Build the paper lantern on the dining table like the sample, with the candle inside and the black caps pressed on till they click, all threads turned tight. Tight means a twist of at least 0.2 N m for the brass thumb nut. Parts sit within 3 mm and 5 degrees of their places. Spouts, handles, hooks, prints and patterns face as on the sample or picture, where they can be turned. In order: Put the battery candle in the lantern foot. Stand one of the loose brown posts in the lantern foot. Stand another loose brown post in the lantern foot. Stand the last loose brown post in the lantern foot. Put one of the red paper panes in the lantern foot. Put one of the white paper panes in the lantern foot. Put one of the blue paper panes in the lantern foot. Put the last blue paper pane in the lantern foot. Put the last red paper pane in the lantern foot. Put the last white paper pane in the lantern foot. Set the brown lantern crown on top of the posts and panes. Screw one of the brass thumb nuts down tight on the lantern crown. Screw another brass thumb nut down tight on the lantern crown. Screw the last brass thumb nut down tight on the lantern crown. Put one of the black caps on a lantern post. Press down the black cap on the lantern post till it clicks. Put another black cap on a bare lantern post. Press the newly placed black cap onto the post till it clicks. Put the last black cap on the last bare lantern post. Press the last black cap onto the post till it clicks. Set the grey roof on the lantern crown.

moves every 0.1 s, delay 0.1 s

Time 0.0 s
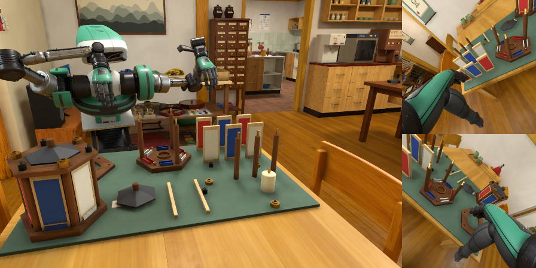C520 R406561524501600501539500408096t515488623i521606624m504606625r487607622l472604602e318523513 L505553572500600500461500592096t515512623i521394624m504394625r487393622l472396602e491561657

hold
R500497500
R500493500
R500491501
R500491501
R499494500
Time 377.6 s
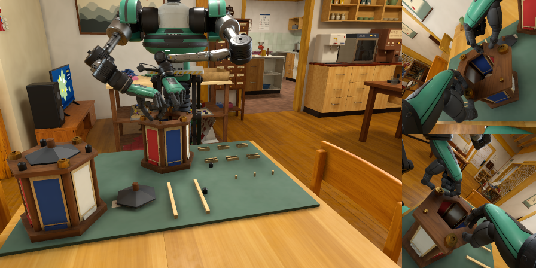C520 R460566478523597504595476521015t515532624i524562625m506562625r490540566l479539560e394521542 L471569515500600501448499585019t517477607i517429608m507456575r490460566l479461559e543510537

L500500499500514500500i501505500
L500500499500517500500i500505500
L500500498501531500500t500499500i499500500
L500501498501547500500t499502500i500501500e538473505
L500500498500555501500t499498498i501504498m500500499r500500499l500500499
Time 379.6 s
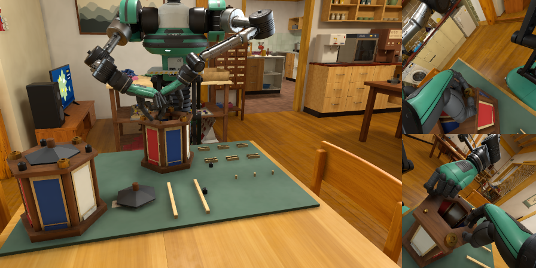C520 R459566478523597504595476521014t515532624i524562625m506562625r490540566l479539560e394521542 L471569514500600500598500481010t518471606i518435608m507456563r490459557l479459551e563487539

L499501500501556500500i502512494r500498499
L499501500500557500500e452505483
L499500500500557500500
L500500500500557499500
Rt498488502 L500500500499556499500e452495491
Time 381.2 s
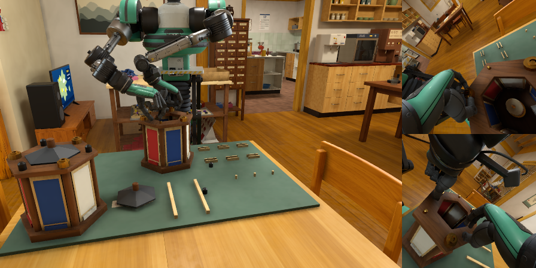C520 R460566478523597505595476521015t515532624i524562625m506562625r490540566l479539560e394521542 L471570515500600501414500449011t519471606i517435608m507455562r490457556l478458551e518489528

L500499498500494500500t500498499i501503499
Rt498488502 L499499498500486500500t500501500i500499500
L499500498500469500500t500502500e507506500
L499500497500454500500t500502500i499498500
L500500497500448500500t500503500i499498500
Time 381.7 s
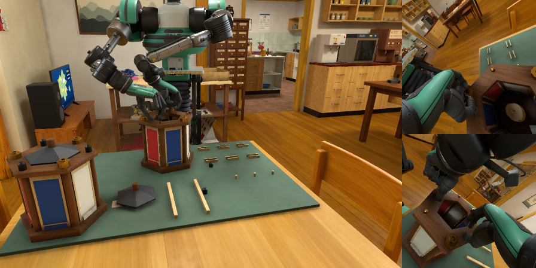C520 R460566478523597504595476521015t515532624i524562625m506562625r490540566l479539560e394521542 L471569515500600500429500430013t518472607i518434609m507455562r490457556l478458551e520490529

L500500497500447500500t499505500i499495499m500501502r500501502l500501501e529507501
R499509500 L500500498500447500500t499503500m500501507r500502504l500502504
L500500498500447501500i500498499m500501509r500501503l501503504e543503505
L501501498500447501500m500501507r500501506l501501505
L501500497500447501500m500500505e549499512
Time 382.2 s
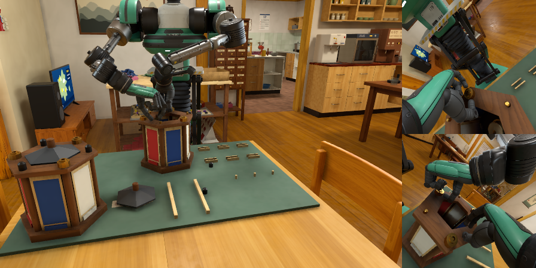C520 R459566478523597505595476521015t515532624i524562625m506562625r490540566l479539560e394521542 L470569514501600500517500402019t517477607i517429608m507456568r490459559l478460554e536494530

Rt499488502 L501501498500447501500l500500502
L501500498499446500500m500500502r500500502l500500502e546493517
L502501499499446500500r500500502
L501500500499450501500l500500502e533480514
L500500500500460501500r500500502e519475507
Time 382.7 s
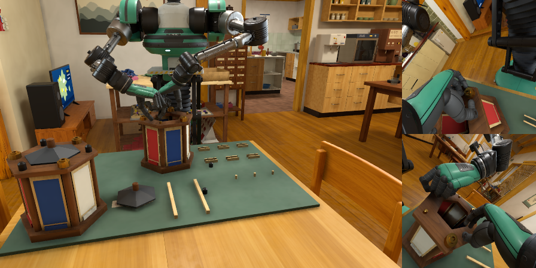C520 R460566478523597504595476521015t515532624i524562625m506562625r490540566l479539560e394521542 L471569513501600501592499460019t517477607i517429608m507457574r490459564l479461558e559492537

L500500500500470501500
L500500499500474501500e502474499
L500500500500475500500
L501500500500476500500
L500500500500476500500
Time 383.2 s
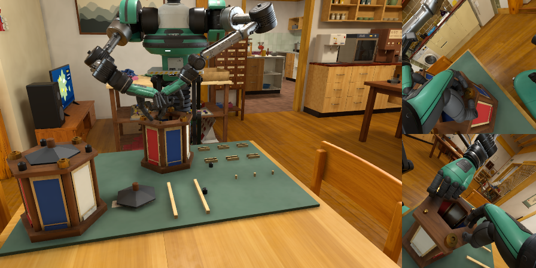C520 R460566478523597504595476521015t515532624i524562625m506562625r490540566l479539560e394521542 L471569514500600501598500518019t517477607i517429608m507457574r490459566l478461559e564478538

L501501499500475500500
L501501499500474500500
L501501499500468500500
L500500499500458500500
Rt500489502 L500500499499449500500e487534499
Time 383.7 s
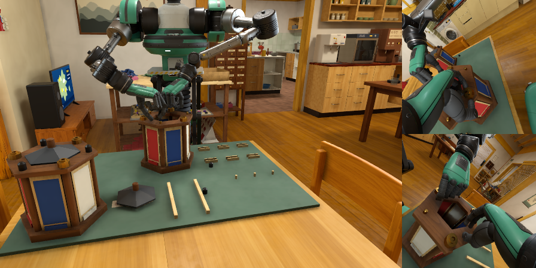C520 R460566478523597504595476521015t515532624i524562625m506562625r490540566l479539560e394521542 L471569515500600502579499561019t517477607i517429608m507457574r490459566l478461559e568487542

L500500499499446500500
L499500499499446500500e465527488
L499501500500446499500
L499500500500446499500e455527490
L499501501500447499500
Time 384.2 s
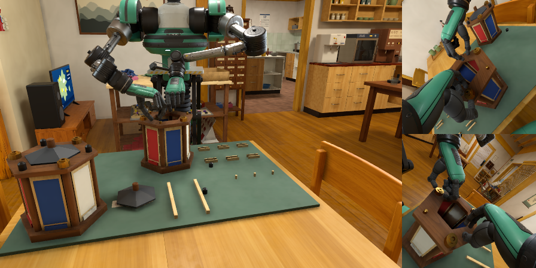C520 R460566478523597504595476521015t515532624i524562625m506562625r490540566l479539560e394521542 L471569514499600501496499600019t517477607i517429608m507457574r490459566l478461559e556503539

L499501501500458499500
L499501501501479499500
hold
hold
R499510501 L499501499500508499500t500497500i500503500
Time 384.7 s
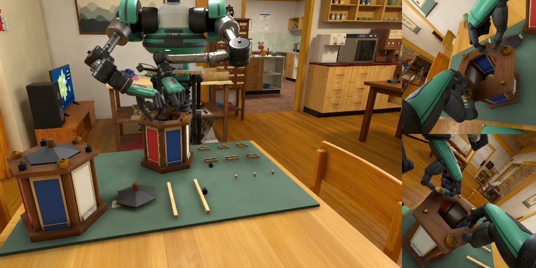C520 R460566478523597504595476521015t515532624i524562625m506562625r490540566l479539560e394521542 L471569514499600500442499581019t517477607i517429608m507457574r490459566l478461559e542513538

L499501499500515499500t500495500i501505500e509490497
R499511501 L500500499501516499500
R499512500 L501500499501516499500i501505500
L500500498500524500500t500498500i499500500
R499512501 L500500498500533500500t500501500i500501500e528482502
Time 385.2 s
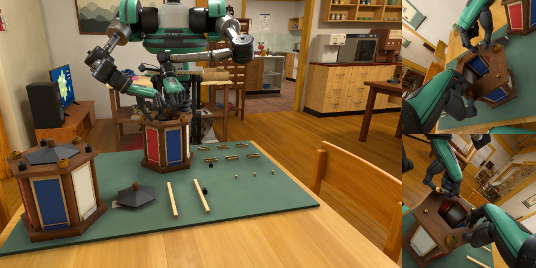C520 R459566478523597504595476521014t515532624i524562625m506562625r490540566l479539560e394521542 L471569515501600501461499592012t517472607i518433608m507457574r490459566l478461559e546509537

L500500498501538500500t500494497i501509496m500500499r500500498l501500499
L500501498501538500500t501484492i504518490m500500497r500500497l501500497
L500501498500538501500t502477488i505523486e529479508
Rt499488503 L500500498500538501500t502480490i504521488m500500497r500500497
L499500498501539500500m500500497r500500497l500500498
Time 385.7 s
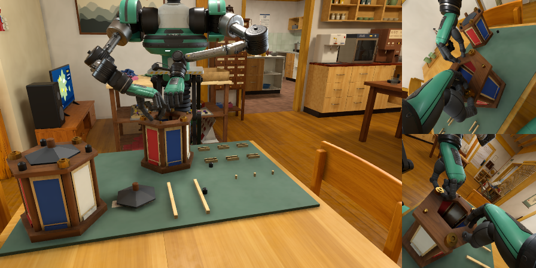C520 R459566478523597504595476521014t515533624i524562625m506562625r490540566l479539560e394521542 L471569514501600500526499597011t518471606i519435608m507457571r490459564l479461557e561499540

L499500498501539500500t501478488i505523486m500500497l500500498e517478506
L499501499501538501500t501476487i505524485m500500497r500500497l500499498
Rt499486502 L499501499501538501500m500500497l501499498e503470497
L499501499501535500500t500477487m500500497r499500497l500499498
L498501500500531500500e485465488
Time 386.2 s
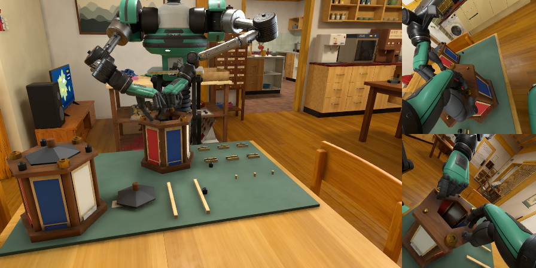C520 R459566478523597504595476521013t516533624i524562625m506562625r490540566l479539560e394521542 L471569514500600501582499557010t520471607i517435608m507457567r491459560l479460554e568486542

L499501499500528500500m500499498r500499498l500499498e481469488
Rt498485502 L499501498500525500500e488489493
L499501498500523500500e500516500
L500501499501523500500t498478487i505523485m500499499r499499499l500499499
L500501499501529500500
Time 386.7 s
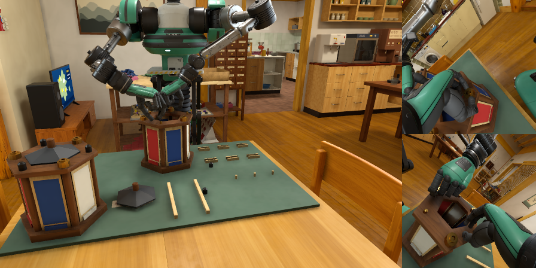C520 R459566478523597504595476521014t515533624i524562625m506562625r490540566l479539560e394521542 L471569514500600500599500512010t521471607i517435608m507456564r490459557l479459551e563478538

Rt499485503 L499501499501535500500t498479488i505522486r499499499
L499501499501538500500
L499501499500539500500
Rt498484502 L499501499500539500500t498480489e472510488
L499501499500539500500r500499500
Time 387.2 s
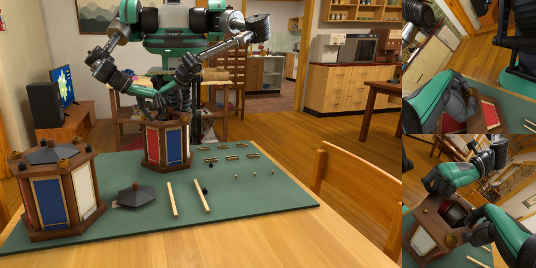C520 R460566478523597504595476521014t515533624i524562625m506562625r490540566l479539560e394521542 L470569514499600500588501452011t520471607i517435608m507455563r490458556l478458551e558490536

L499501499500539500500t498481489i505521487
L499501499500539500500e465502489
L499501499500538499500
L500501499500538499500
Rt498484503 L500501499500539499500
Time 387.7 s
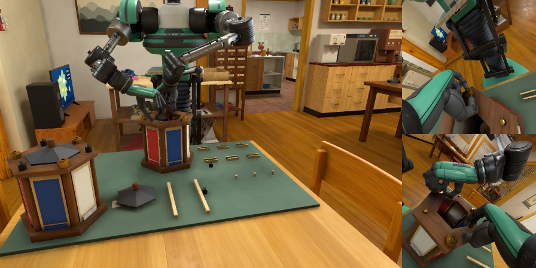C520 R460566478523597504595476521014t515533624i524562625m506562625r490540566l479539560e394521542 L470569514499600501535501407011t520471607i517435608m507455563r490457556l478458551e541493530

L500501499500539499500e468496496
L500501499499538500500
Rt498483502 L500501499499538500500
L500501499500538499500t497481490e477493500
L500501499500539499500
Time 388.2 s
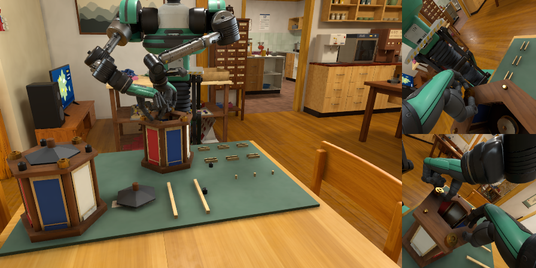C520 R460566478523597504595476521014t515533624i524562625m506562625r490540566l479539560e394521542 L470569514499600501466500406011t520471607i517435608m507455563r490457556l478458551e526492529

L500501499500539500500
L500501499500537500500e489491500
L500501499500524500500
L499501499500509500500
hold
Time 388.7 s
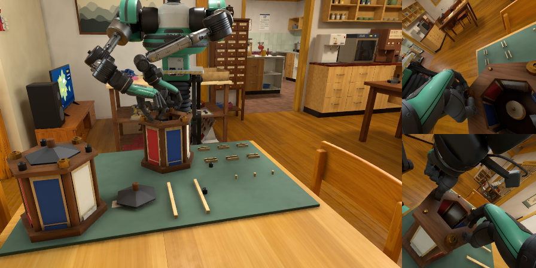C520 R460566478523597504595476521015t515532624i524562625m506562625r490540566l479539560e394521542 L471569515500600501417501444011t518471607i517435608m507455563r490457556l478458551e518488528

L499501498500500500500t498480489i505522486
hold
Lt499484492i504518489
L499501499500499500500t500493498i502508497
L499500499500497500500t501500500i500500501
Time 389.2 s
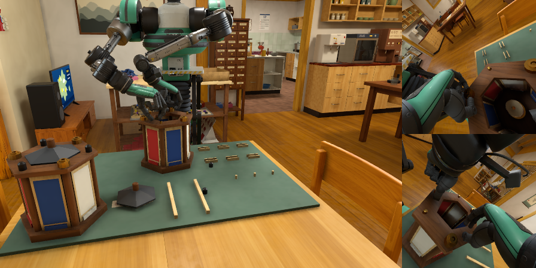C520 R460566478523597504595476521015t515532624i524562625m506562625r490540566l479539560e394521542 L471569514500600501416501445011t518471607i517435608m507455563r490457556l478458551e518488528

L499500499500492500500t501501500i500499500
L499500498499485500500t500502500i499498500
L499501498499471500500t499503500i499497499e509505500
L500501498500457500500t499505500i499495499m500500501r500500501l500501501
L500501497500449500500t499504499m500501505r500502503l500502503e526508501
